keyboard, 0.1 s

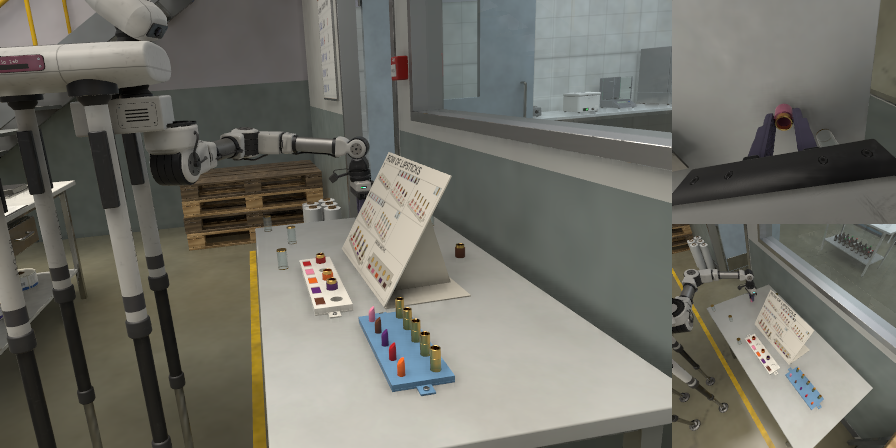R 56 425 1653, 0 100 0, -16 0 99, 25. Base. Camera 459, -2 26 97, 100 7 0

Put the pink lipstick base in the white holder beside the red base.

> a2 r18 s9 x24
